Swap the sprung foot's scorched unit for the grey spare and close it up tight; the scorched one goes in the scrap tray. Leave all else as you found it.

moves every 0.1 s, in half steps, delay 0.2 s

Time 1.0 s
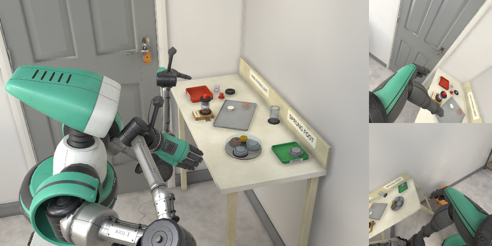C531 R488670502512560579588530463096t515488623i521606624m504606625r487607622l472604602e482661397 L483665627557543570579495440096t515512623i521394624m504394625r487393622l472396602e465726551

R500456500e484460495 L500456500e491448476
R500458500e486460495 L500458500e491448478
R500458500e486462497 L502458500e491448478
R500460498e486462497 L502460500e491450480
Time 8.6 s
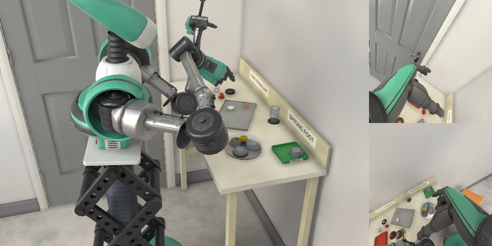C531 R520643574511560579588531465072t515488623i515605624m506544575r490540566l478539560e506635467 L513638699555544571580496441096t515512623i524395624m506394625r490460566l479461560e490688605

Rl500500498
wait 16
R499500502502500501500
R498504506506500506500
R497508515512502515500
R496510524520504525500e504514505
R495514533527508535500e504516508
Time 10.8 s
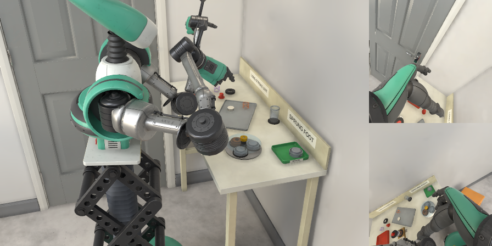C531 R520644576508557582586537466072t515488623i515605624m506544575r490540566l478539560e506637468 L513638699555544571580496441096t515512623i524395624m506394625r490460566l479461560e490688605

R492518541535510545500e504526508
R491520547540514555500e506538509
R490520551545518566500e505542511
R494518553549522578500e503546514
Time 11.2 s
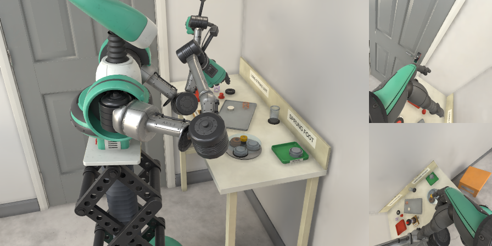C531 R519646583501541591572563471072t515488623i515605624m506544575r490540566l478539560e507640469 L513638699555544571580496441096t515512623i524395624m506394625r490460566l479461560e490688605

R494518556553526590500e500552514
R499516557553530602500e499558516
R504516555552534613500e496560517
R514518552553536623500e491566521
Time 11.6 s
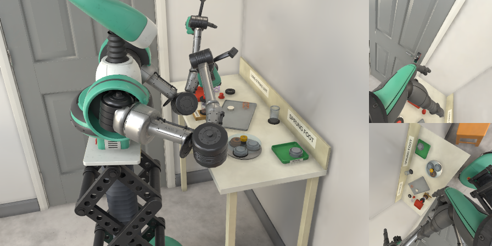C531 R517648594504507600519598492072t515488623i515605624m506544575r490540566l478539560e508649472 L513638699555544571580496441096t515512623i524395624m506394625r490460566l479461560e490688605

R521518548552538632500e486570517
R532522543549540640500e482572519
R541530536547538646500e478572522
R548538532547536651500e474572521
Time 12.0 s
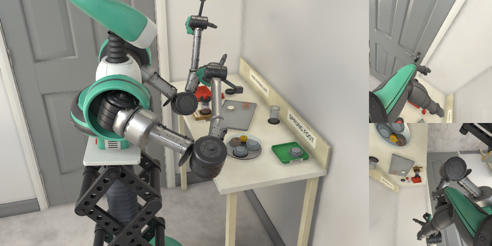C531 R522651605534488593439573532072t515488623i515605624m506544575r490540566l478539560e507662476 L513638699555544571580496441096t515512623i524395624m506394625r490460566l479461560e490688605

R558548524547536653500
R564558516548534652500
R567570508549534647500
R568582499549534643500
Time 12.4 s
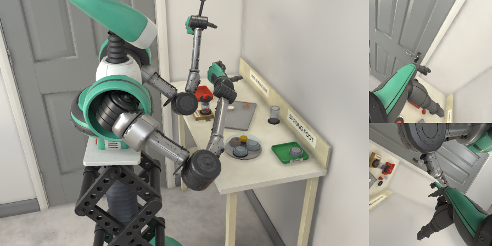C531 R534660610559514580425474560072t515488623i515605624m506544575r490540566l478539560e502676480 L513638699555544571580496441096t515512623i524395624m506394625r490460566l479461560e491688605

R565594493551534637500
R560604485552536628500e444564523
R553612478552538618500e446554520
R543614471550538605500e453544517
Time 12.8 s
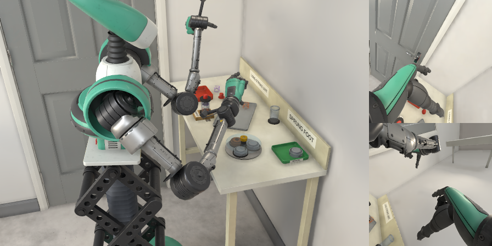C531 R547679610547542577502412547072t515488623i515605624m506544575r490540566l478539560e494689484 L513638699555544571580496441096t515512623i524395624m506394625r490460566l479461560e491688605

R534616467547538596500e457538515
R525612466541538582500e461530512
R516604468535536571500e465524513
R508592469529532558500e469522511
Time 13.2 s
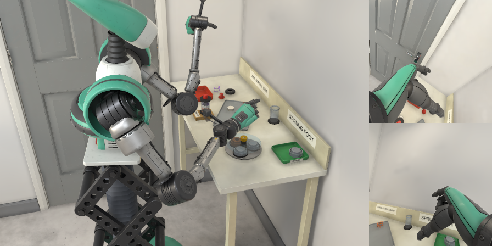C531 R555702604535545583572431507072t515488623i515605624m506544575r490540566l478539560e484699488 L513638699555544571580496441096t515512623i524395624m506394625r490460566l479461560e490688605

R503578471524528547500e474518507
R499562476517524535500e480512506
R498542484512516525500e487506506
R498524492507510512500e493504503
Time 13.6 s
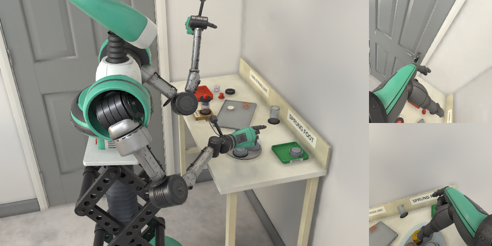C531 R557720598536541584591465478072t515488623i515605624m506544575r490540566l478539560e477703490 L513638699555544571580496441096t515512623i524395624m506394625r490460566l479461560e490688605

R499508497502504504500e497502501
hold
hold
hold
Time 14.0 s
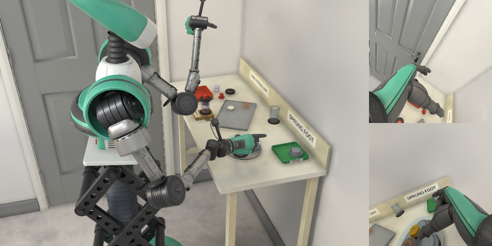C531 R557725596537541583592474471072t515488623i515605624m506544575r490540566l478539560e475704491 L513638699555544571580496441096t515512623i524395624m506394625r490460566l479461560e490688605

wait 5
R498510499t500501500i500495501 L504502501493506507500t500499500i500503501m500501500e505498518
R498520499t500506502i500488502 L510504499486512514500t500494501i500510501m500507500e511494538
R500534500t500511501i500483501 L523510498476526525500t500489501i500514501m500512500e514490559
R499542502t500515501i500486501 L537518495471540533500t500486501i500512500m500512500e511490577
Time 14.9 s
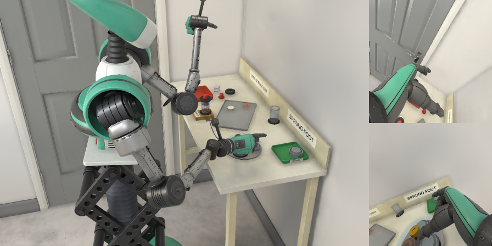C531 R557725596537541583592474471071t515488623i515604624m506544575r490540566l478539560e475704491 L513638698555546570580496440096t515512623i524395625m506394625r490460566l479461560e491688606

R499538502t500512500i500488500 L552528494470556538500t500487500i500510500m500512500e504490582
R499526502t500510500i500488500 L562538490474568540500t500488500i500511500m500512500e506486557
R500512500t500511500i500489500 L568542487480576537500t500487500i500511500m500512500
Rt500512500i500490500 L571546482487580530500t500494500i500505500m500511500
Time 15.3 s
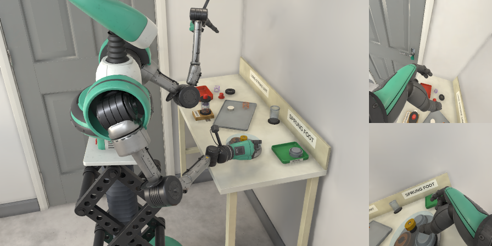C531 R557733596537541583592474471045t515504625i515584626m506544575r490540566l478539560e473706494 L523644696558571539557499418070t515496624i524412626m506409625r490460566l479461560e493685622

R501500498t500510500i500495500 L574548479493580524500t500496500i500505500m500505500
Rt500509500i500496500 L575552477497580522500t500497500m500504500
R500500500t500508499i501488498m500500499r500500499l500500499 L573554476501580520500
Rt500499500i500499500r500500499l501500500 L571554473503580517500t500496500i500502500m500503500r500500499
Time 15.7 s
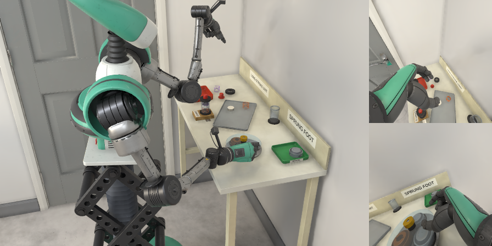C531 R557735596537541583592474471029t515515625i515574626m506544575r490540566l478539560e472706494 L535653692553585506512499401052t515487624i524420626m506421625r490460566l479461560e494684623

Rt500501500i500499500r501500500 L567556468506580513500t501485498i499508499m500508498r500500497l500500498
Ri499505500m500500501r500500501 L565558464507580512500t500498500i500501500m500501500r500499500l500500499e482514527
Rt500502500i499502500 L563560460511580509500t500502500i500498500m500498500r500500501e465526553
L556560455509578508500l500500501e455526568
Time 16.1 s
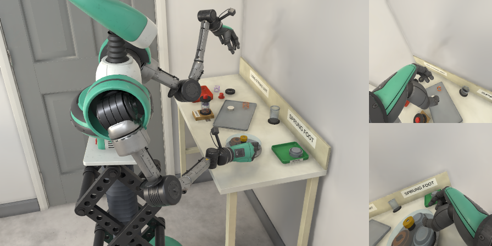C531 R557735596537541583592474471023t515519624i516570625m506544574r490540566l479539559e472706494 L549664686536591482457499410042t515482624i524425626m506425625r490460565l479461559e493684625

L549564451508578506500e465518549
L542564447509578504500
L536564438511580502500
L530562433510580499500
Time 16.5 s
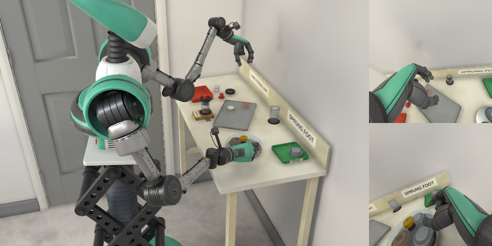C531 R557735596537541583592474471022t515521624i515572625m506543575r490540566l479539560e472706494 L560676677515595474415499447045t515483624i524423625m506423625r490460566l478461559e487688636

L522564431511580498500
L512564431509578497500
L504562428508578496500
L499560425509578494500
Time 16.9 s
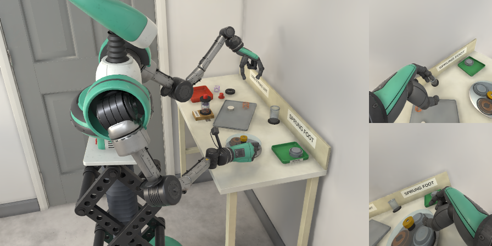C531 R557735596537541583592474471022t515521624i515572625m506543575r490540566l479539560e472706494 L566691663498598479400499508046t515483624i524423625m506423625r490460566l478461560e485689638

L493558423507578493500
L487556425507578493500
L482554426506578492500
L477554425506578492500
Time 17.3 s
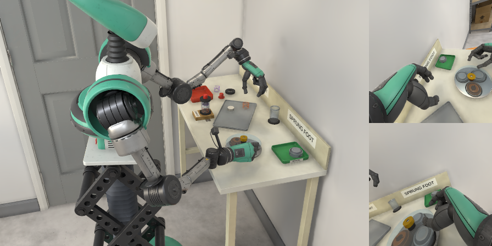C531 R557735596537541583592474471022t515521624i515572625m506543575r490540566l479539560e472706494 L565702650492599488416500554046t515483624i524423625m506423625r490460566l478461560e484690637

L475552426504578491500e490504515
L472550426501578491500e486498536
L468550429501578491500e487490544
L467550430498576492500e496486531
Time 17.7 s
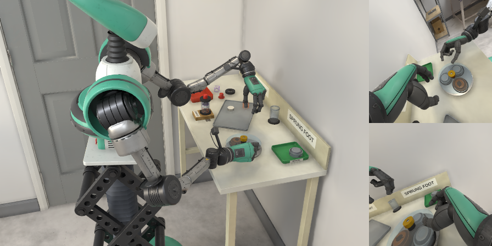C531 R557735596537541583592474471022t515521624i515572625m506543575r490540566l479539560e472706494 L562713635493600497458500591046t515483624i524423625m506423625r490460566l478461560e483691637

L470544437498570492500e503486517
L473536446497560493500e508490503
L482524462498542496500e508494498
L489514476499526497500e507496500
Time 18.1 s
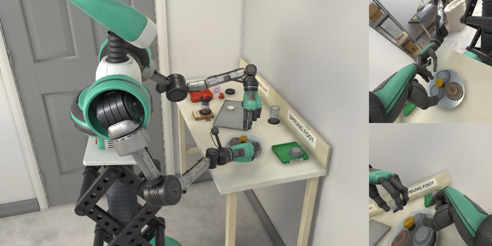C531 R557735596537541583592474471022t515521624i515572625m506543575r490540566l479539560e472706494 L555723621498600501511500599046t515483624i524423625m506423625r490460566l478461560e482689644

L496508488499512497500e502496504
L499504494498506499500e500494507
L498500499
L498500499500500500500
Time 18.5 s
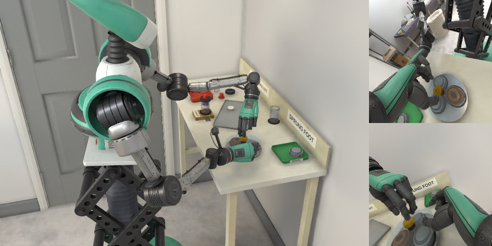C531 R557735596537541583592474471022t515521624i515572625m506543575r490540566l479539560e472706494 L553727615500600500533500594046t515483624i524423625m506423625r490460566l478461560e483688644

hold
hold
R499508497 L503508507t500497500i500503500m500502500
R499516497 L504518512t500494500
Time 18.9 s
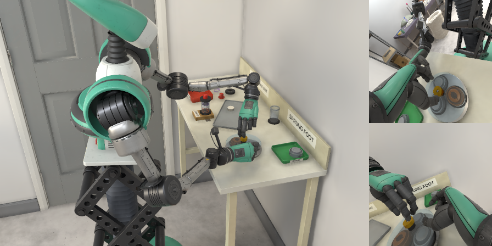C531 R557735596537541583592474471022t515521624i515572625m506543575r490540566l479539560e472706494 L553728615500600500534500594046t515483624i524423625m506423625r490460566l478461560e483688645

R498520499 L504528512t501484498i499508499m500507499r500500498l501500498
R500520500 L503532507t500497500i500502500m500501500r500500499l501500500
R500516500 L501528503t500504500i500499500r500499500
R501512498 L500518500t499508501r500500501l500500501
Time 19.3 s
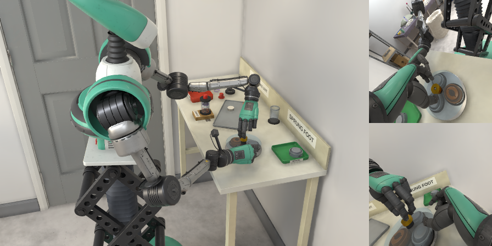C531 R557737596537541583592474471022t515521624i515572625m506543575r490540566l479539560e472707495 L553731617500600500534500594036t515477624i523427625m506425625r490460566l479461559e483687644

L500510500
R500504500
Rt497500500 L500502500
R500502500
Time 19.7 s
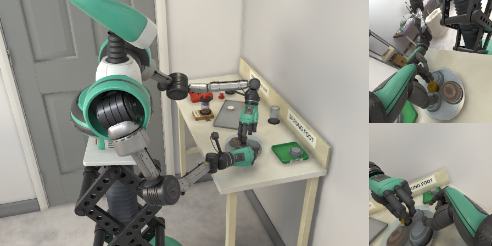C531 R557740596537541583592474471021t517521624i515572625m506543575r490540566l479539560e471707496 L553735617500600500534500594040t515480624i523426625m506425625r490460566l479461559e483688644

Rt496499500
hold
Rt495499500 Lt500496500i500503500m500502500
Lt500494500i500505500m500504500
Rt495498500 L499500497500498500500m500504500
Rt495498500 Lt500495500i500505500m500504500
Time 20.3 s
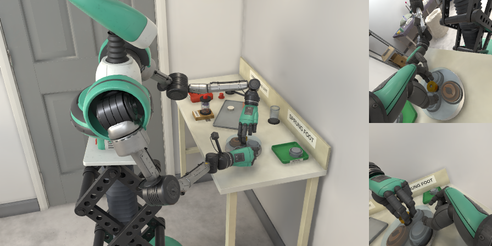C531 R557740596537541583592474471021t517522624i515572625m506543575r490540566l479539560e471707496 L553736617500600500534500594039t515480624i523426625m506426625r490460566l479461559e483688644

L501502498500498500500t500501500i500501500m501500500
Rt494498500 L500502500500498500500t500494498i500503499m500502499r500500499l500500499
L500500500500496500500t501485496i499507498m500507498r500500497l500500498
L500500500500486500500t502475492i499512497m499512496l501500497
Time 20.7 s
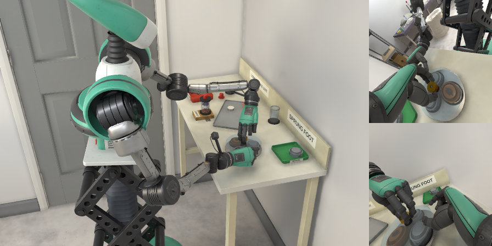C531 R557740596537540583592474471021t516522624i515572625m506543575r490540566l479539560e471707496 L553736616500600500533500595030t515474624i524431626m506429625r490460566l479461559e483688644

L500500500500474500500t502480494i499510497m500510497r500500497
L500500500500462500500t502480493i498512497m500511496r500500497l501499497
Rt495498499 L501500498500452500500t503480493r500500497
L503500499500448500500t505477492i498512497m499512496r500500497l500500498
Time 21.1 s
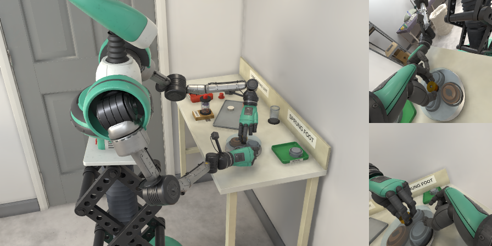C531 R557740596537540583592474471021t515522624i515572625m506543575r490540566l479539560e471707496 L553736616500600500520500598024t514471623i524433625m506431625r490460563l479461557e479691645

Rt495497499 L503500499500442500500t508475492i498512497m499513496r500500497l500500498
Rt495497500 L506500499500428500500l500500498
L507500500502410501500t512475492r500499497l500499498
L507502500502398501500t513478492i497509497m499512496
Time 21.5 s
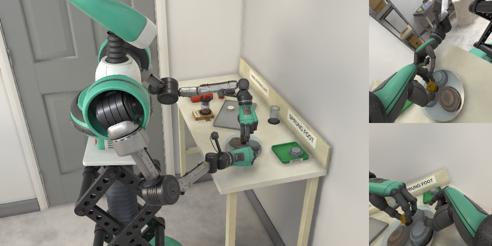C531 R557740596537540583592474471021t515522624i515572625m506543575r490540566l479539560e471707496 L552736616500600500488500599023t508470623i525435625m507431625r490460560l479460554e471695647

Rt495497501 L507502500500396500500t511481494i497508498m499510497l500499499e429538477
L503502499500416500500t505483495m500506498r499499499l500499499
L502502501500442500500t500484495i498509497m500504498
L502502501500470500500r499499499l500499499
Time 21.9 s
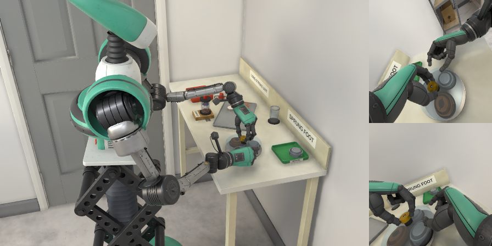C531 R557740596538540583592474471021t515521624i515572625m506543575r490540566l479539560e471707496 L553736616500600500429500571023t518471624i524433625m506434624r490459557l479459552e457703646

Lt499484495r500498499
Lt500480493i498511497m500506498
Lt501475491i498513496m500508497
Rt496495499i500503500 Lt500481494i498510498m500506498
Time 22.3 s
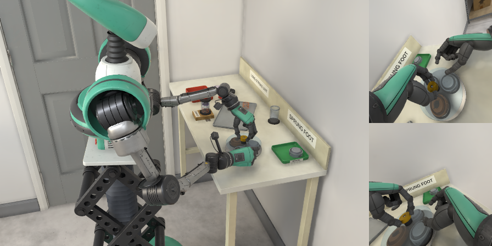C531 R557740596538540583592474471022t514521625i515572625m506543575r490540566l479539560e471707496 L553736616500600499413500549024t518471624i524433625m506433624r490458556l478458551e452705643

R499498497t496492499i500505500 L499498502t500494498i499503499m500502499
R499494494 L497496501t500501500i500499500m500499500r500501500
R497486493t497492500 L501496496t500502500i500499500m500499500
R494482491 L503496488t500503500i500499500m500499500
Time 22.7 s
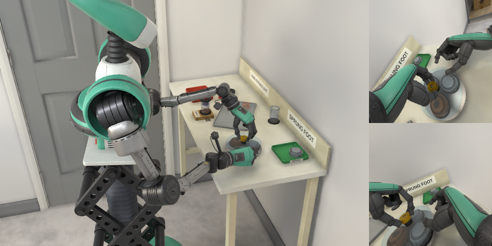C531 R557739596538540583592474471026t514518624i515575625m506543575r490540566l479539560e471707496 L553736616500600499413500549025t518471624i524431625m505432624r490457556l478458551e452705643

R494480491t499497500 L506496480t500502500i500498500m500498500
R497486493t502503500 L509498475t500506500i500494500m500494500r500500501l500501501
R499492497t503504500 L517500471t499506500i500495500m501495500r500500504
R501496498 L523500469t499504500m501496501r500501504l501502505
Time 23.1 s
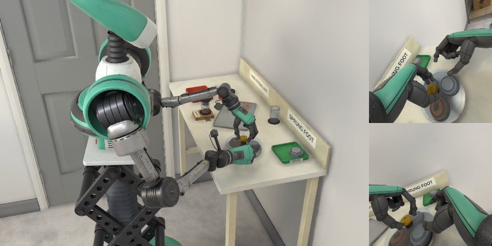C531 R556736594538541583592474471033t512512624i515577625m506543575r490540566l479539560e471707493 L553735614500600500413500549033t517478624i524430625m505430624r490458556l478458551e453705642

Rt502502500 L530500477r500502507l501501504
L534498492t498497500r500501505l501501506
L535498509t496493499m500499500
L530500524t493490499r500500502l500501504
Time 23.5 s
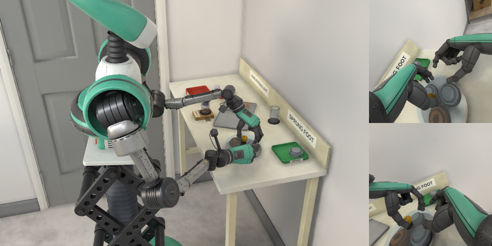C531 R556735594538541583592474471029t515516624i515577625m506543575r490540566l479539560e471707492 L558735608500600500413500549050t519490625i524425625m506425625r490460562l479460555e457705639

L519500537t489490499r500500502l500500502
L506500542t488490499l500500501
L490500537t488493499
L477500528t488496499
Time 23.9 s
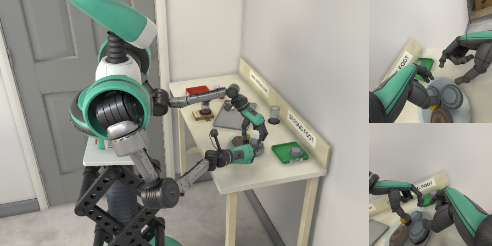C531 R556735594538541583592474471029t515516624i515577625m506543575r490540566l479539560e471707492 L562735612500600499413500549043t521482624i524425625m506425625r490460565l478461559e462704639

L468500515t490500499
L466500501t492503500
L471500486t496505500
L482500473t503505501
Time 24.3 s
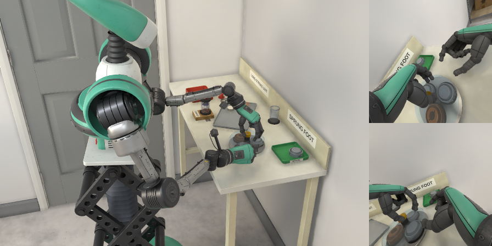C531 R556735594537541583592474471029t515516624i515577625m506543575r490540566l479539560e471707492 L558735616500600500413501549036t510475623i524425625m506424625r490460566l478461559e458704642

L498500467t506504501
L512498467t507503501
L525498476
L531500489
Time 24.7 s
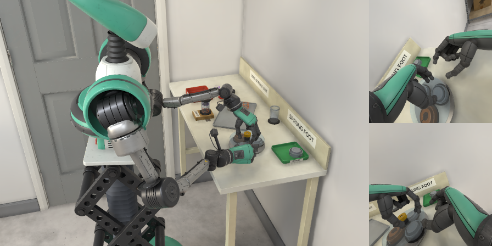C531 R556735594537541583592474471029t515516624i515577625m506543575r490540566l479539560e471707492 L555735611500600500413500549041t512481624i524425625m506424625r490460566l478461559e455705641

R500500500 L530500505
L527498518
L517498528
L505498532
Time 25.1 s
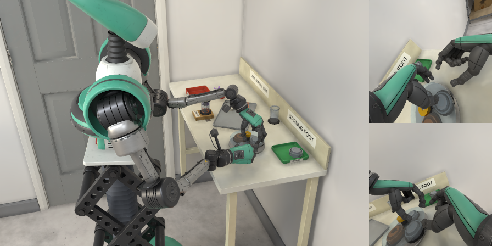C531 R556735594537541583592474471029t515516624i515577625m506543575r490540566l479539560e471707492 L562735610500600500413500549042t515482624i524425625m506424625r490460566l478461559e461704639

L487500530
L476500525
L470498513e472508506
L467498500
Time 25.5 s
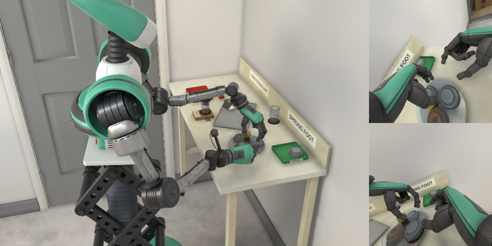C531 R556735594537541583592474471029t515516624i515577625m506543575r490540566l479539560e471707492 L561735615500600500413500549042t516481624i524425625m506424625r490460566l478461559e461703641

L472500484
L482500473
L495500468
L508498467
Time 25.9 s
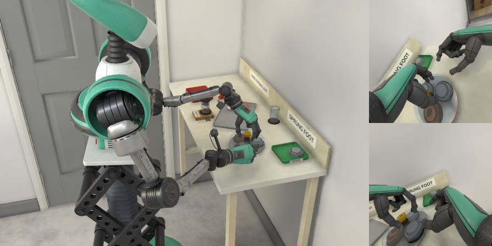C531 R556735594537541583592474471029t515516624i515577625m506543575r490540566l479539560e471707492 L555734615500600500413500549042t515482624i524425625m506424625r490460566l478461559e455705642

L520498473
L529498485
L532500502
L530500513
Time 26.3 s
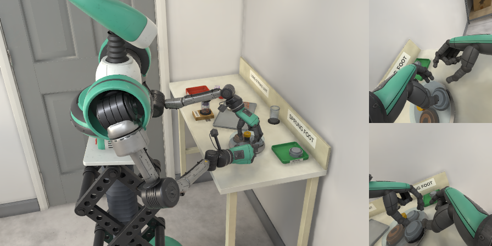C531 R556735594537541583592474471029t515516624i515577625m506543575r490540566l479539560e471707492 L557734609500600500413500549042t515482624i524425625m506424625r490460566l478461559e457706639

L520498525
L508498532
L492498533
L481498526
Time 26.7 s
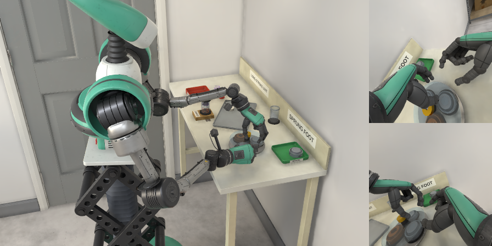C531 R556735594537541583592474471029t515516624i515577625m506543575r490540566l479539560e471707492 L563734612500600500413500549042t515482624i524425625m506424625r490460566l478461559e462704639

L471498515
L468500505t499500500
L472500488
L478500476
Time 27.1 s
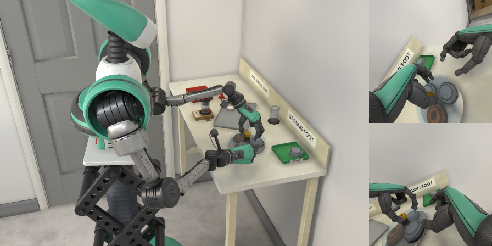C531 R556735594537541583592474471029t515516624i515577625m506543575r490540566l479539560e471707492 L559734616500600500413500549042t516482624i524425625m506424625r490460566l478461559e458704642

L490498467
L502498468
L518498473
L527500482
